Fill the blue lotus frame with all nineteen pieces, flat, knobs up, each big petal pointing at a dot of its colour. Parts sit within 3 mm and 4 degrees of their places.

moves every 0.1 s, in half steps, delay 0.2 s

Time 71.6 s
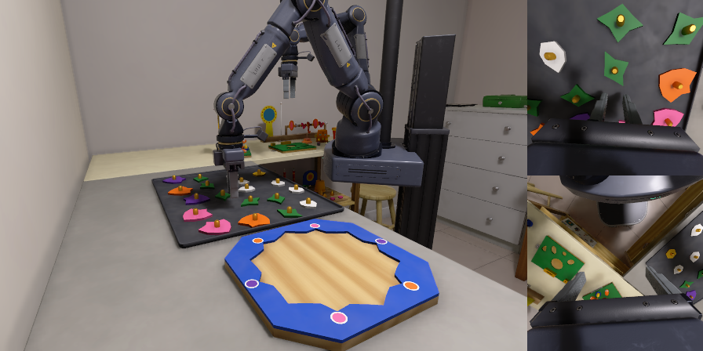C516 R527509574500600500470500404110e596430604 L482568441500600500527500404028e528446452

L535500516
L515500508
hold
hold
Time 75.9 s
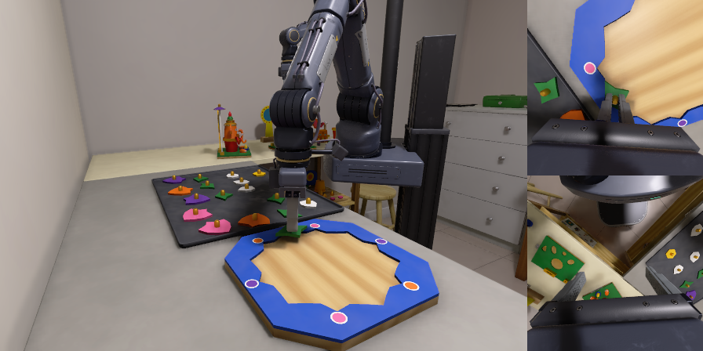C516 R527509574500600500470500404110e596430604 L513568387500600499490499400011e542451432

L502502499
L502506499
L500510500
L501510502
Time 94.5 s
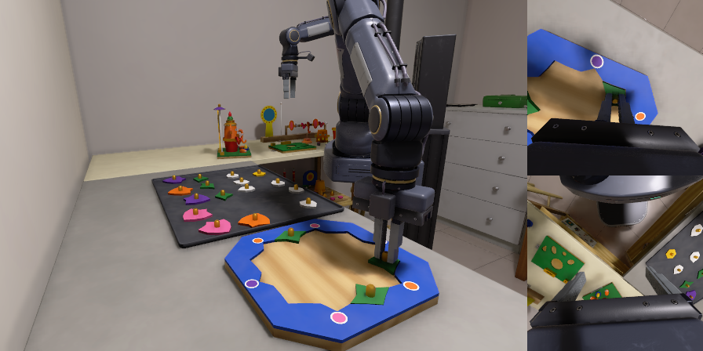C516 R527509574500600500470500404110e596430604 L551571363501600500571500430011e547460421

hold
hold
L503500501498500501517
hold
L503500501500500500500
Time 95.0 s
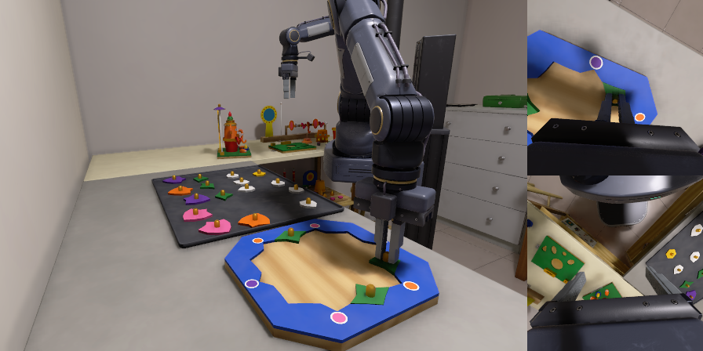C516 R527509574500600500470500404110e596430604 L552571363500600500571500430011e547459421

hold
hold
hold
hold
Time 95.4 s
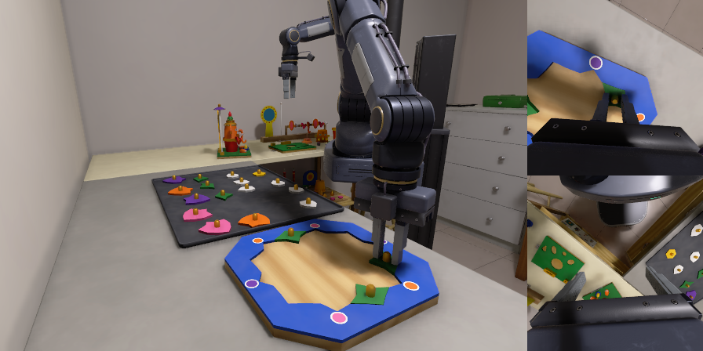C516 R527509574500600500470500404110e596430604 L552571363500600500571500430028e547460421

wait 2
L500486500
L499472503
L493466511500504500500
L483470525500506500500
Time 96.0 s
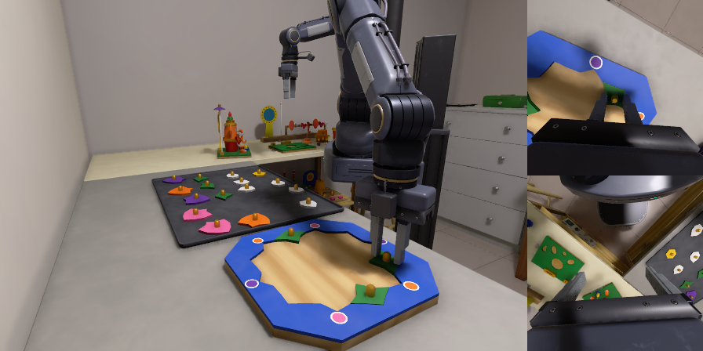C516 R527509574500600500470500404110e596430604 L552569363500600500571500430028e547459421

L465478541500508500500
L452484558500510500500
L438490573500510500500
L429494583500510500500
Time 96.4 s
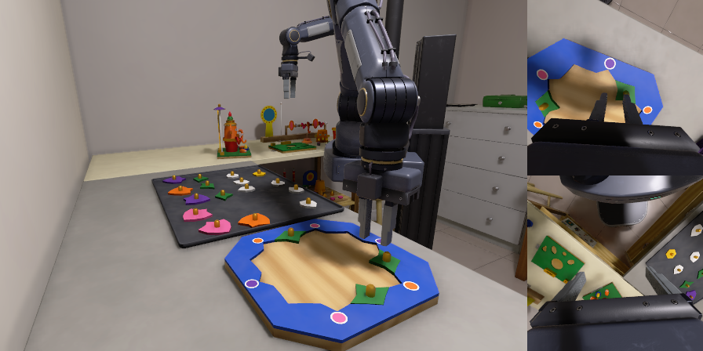C516 R527509574500600500470500404110e596430604 L545564371500600500567500426028e546452429

L424498589500510500500
L424498589500510500500
L424498589501510502500
L426498586503510501500
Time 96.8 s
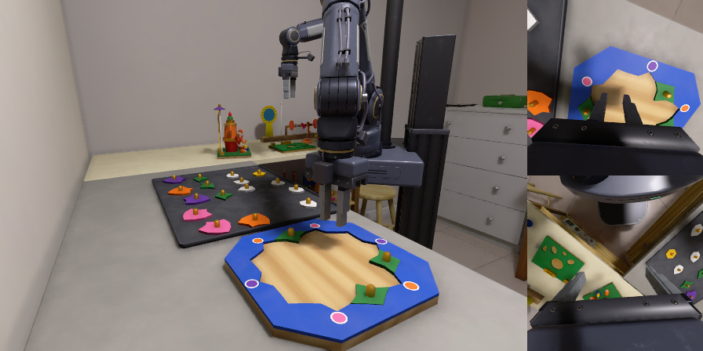C516 R527509574500600500470500404110e596430604 L529563389501600499561499421028e544445438

L424498589502510499500
L426498586500510500500
L426498586501510502500
L424498589501510502500
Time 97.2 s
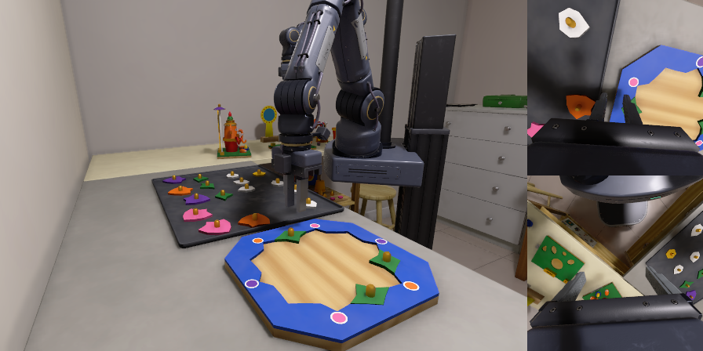C516 R526509574500600500470500404110e596430604 L513563407501600500555499417028e541442445

L426498588500510500500
L424498589500510500500
L426498586500510500500
L426498588501510502500
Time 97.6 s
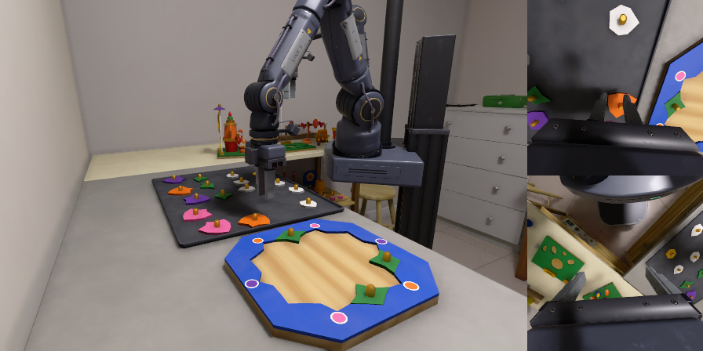C516 R526509574500600500470500404110e596430604 L496563426500600500549499413028e536442451

L426498588501510502500
L426498586502510499500
L433500577502510499500
L444504567501510502500
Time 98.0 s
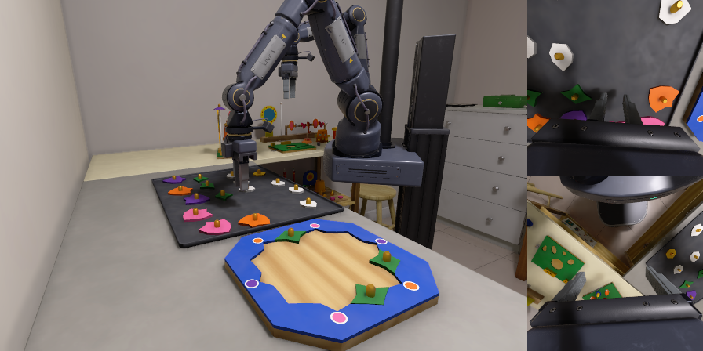C516 R527509574500600500470500404110e596430604 L480563444500600500543500410028e528444458

L458510552501510502500
L470516537501508502500
L480518523500506500500
L489518512
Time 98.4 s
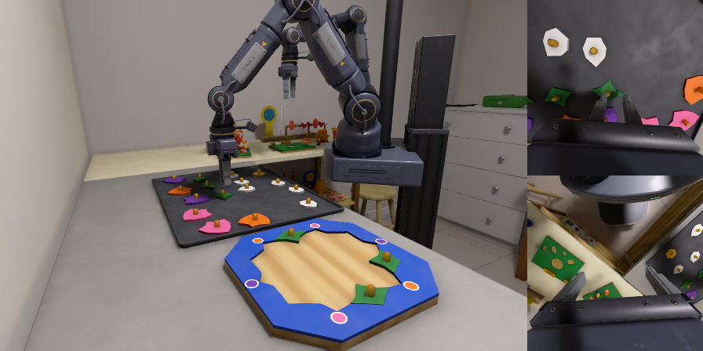C516 R527509574500600500470500404110e596430604 L470565456500600500536500407028e521447463

L497510505
hold
hold
L502498499
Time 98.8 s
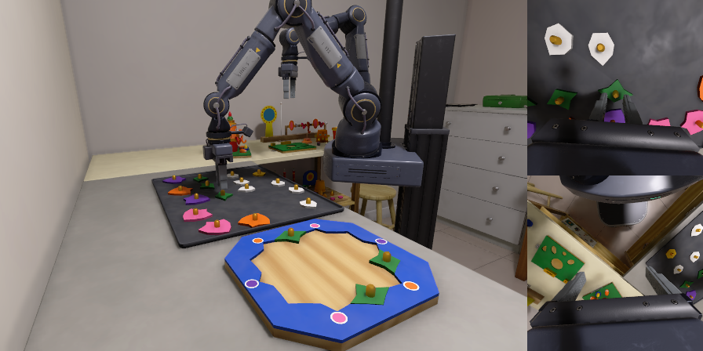C516 R527509574500600500470500404110e596430604 L469568458500600500535500406028e518449464

L502500499
L502512499
L504522501
L504524501
L503518501
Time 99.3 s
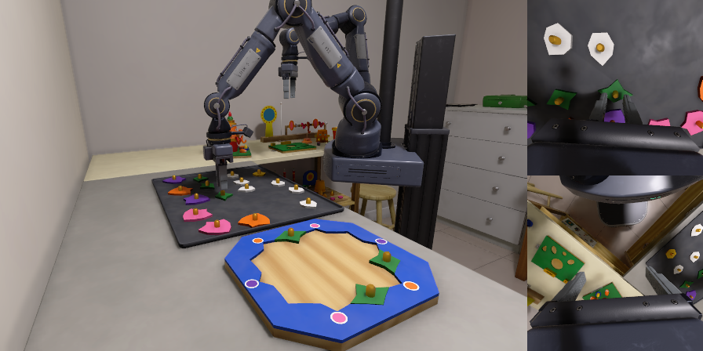C516 R527509574500600500470500404110e596430604 L469570458500600500535500406028e517450464

hold
L500500500
L500498500501500502472
hold
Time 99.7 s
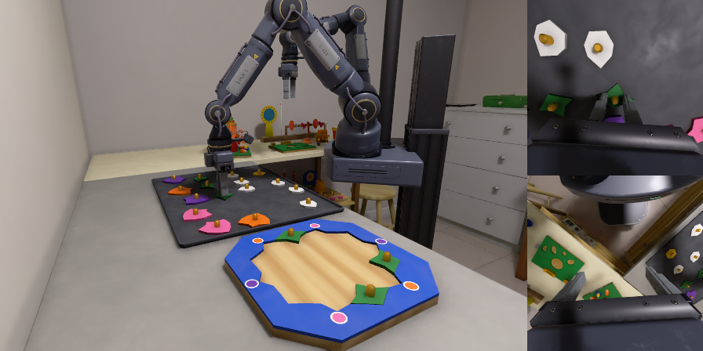C516 R526509574500600500470500404110e596430604 L469573458500600500535500406028e515452464

L503498501
hold
hold
hold
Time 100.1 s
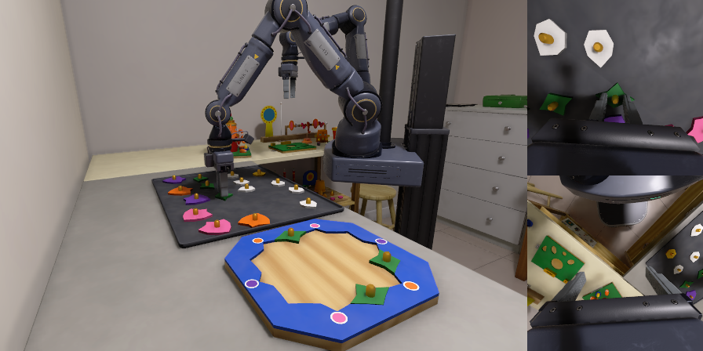C516 R527509574500600500470500404110e596430604 L469573458500600500535500406024e516452464

hold
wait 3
L502480499
L503462497
L506454487500496500500
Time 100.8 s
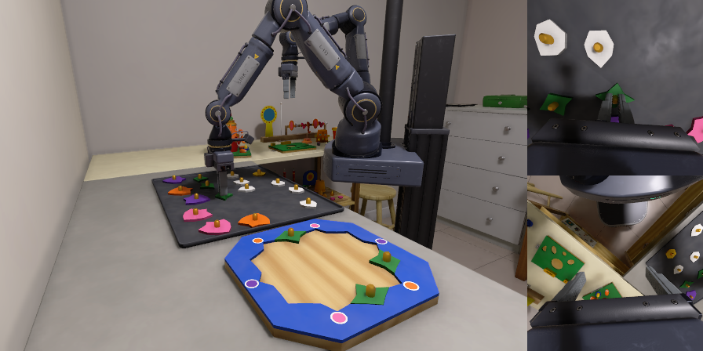C516 R527509574500600500470500404110e596430604 L469573458500600500535500406011e516451464

L513458475500490500500
L520468453500486500500
L530478431500484500500
L534488413500484500500
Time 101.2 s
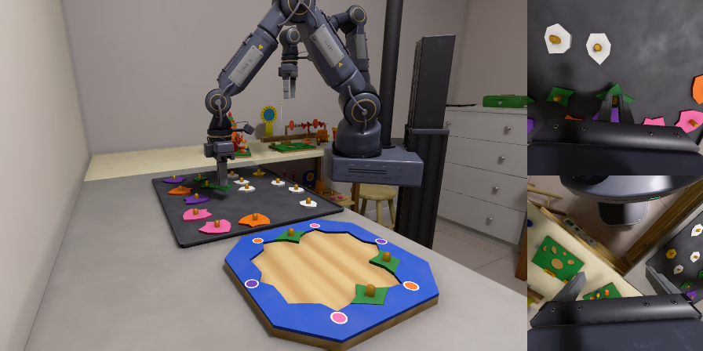C516 R527509574500600500470500404110e596430604 L470564454499600500539501408011e523446461

L540494400500484500500
L542496393500484500500
L542498393500484500500
L540498394497484499500
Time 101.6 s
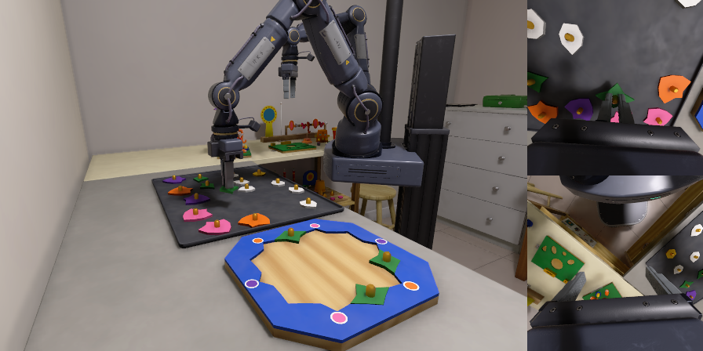C516 R527509574500600500470500404110e596430604 L476562437500600501549501413011e526446456

L540498398497486499500
L542498397500486500500
L543498395500484500500
L541498396498484501500
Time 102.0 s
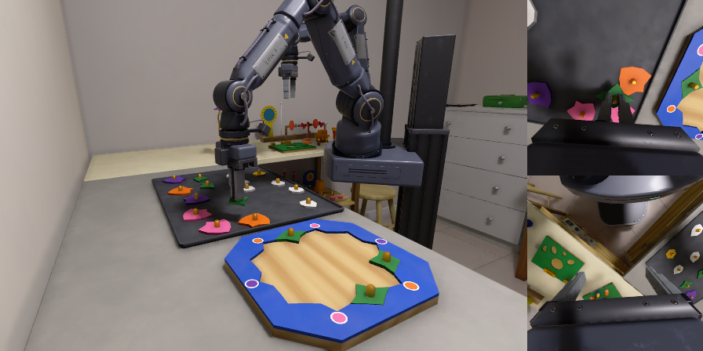C516 R526509574500600500470500404110e596430604 L486562412500600500559500420011e529449446

L541500396498484501500
L543500395500484500500
L542498397500484500500
L542496397498484501500
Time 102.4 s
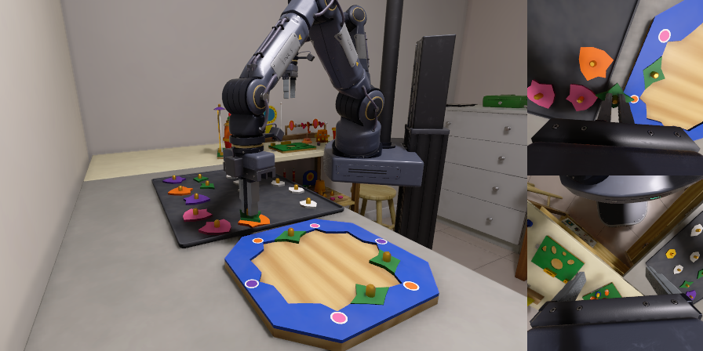C516 R527509574500600500470500404110e596430604 L494562389500600500569500427011e530455437

L543498395498484501500
L542498397500484500500
L540498398500484500500
L538500405498484501500
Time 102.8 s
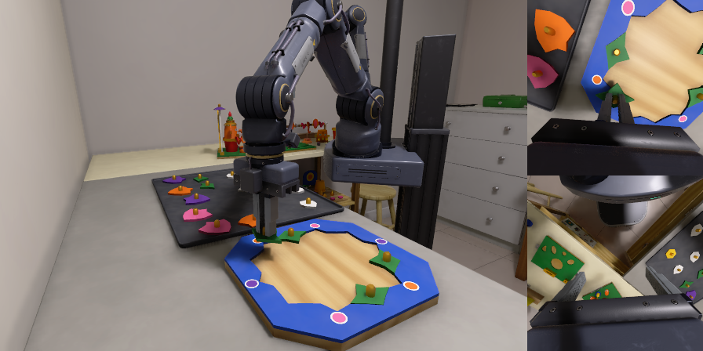C516 R526509574500600500470500404110e596430604 L502562367500600500577500436011e530465426

L531504422498486501500
L523510442498486501500
L518516458498488501500
L513520475500490500500
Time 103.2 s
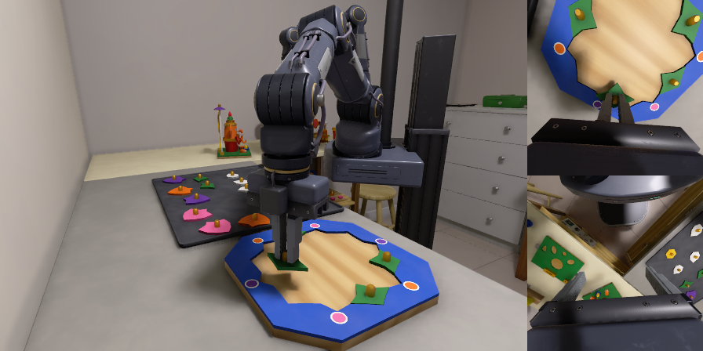C516 R527509574500600500470500404110e596430604 L509563348500600500583500445011e533478416

L506518487501494502500
L503512495
L502502499
hold
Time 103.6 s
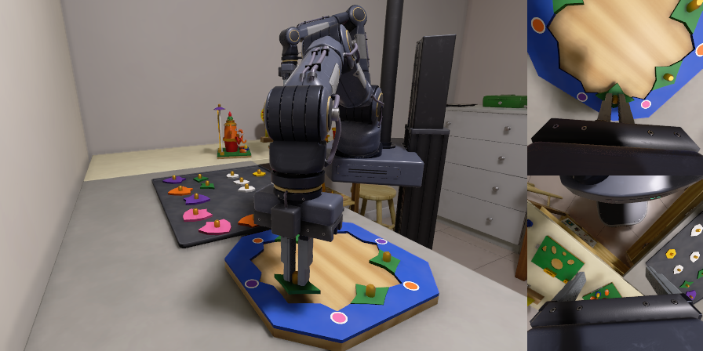C516 R527509574500600500470500404110e596430604 L511567343500600501587500450011e534483413

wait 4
L501496502
hold
hold
hold
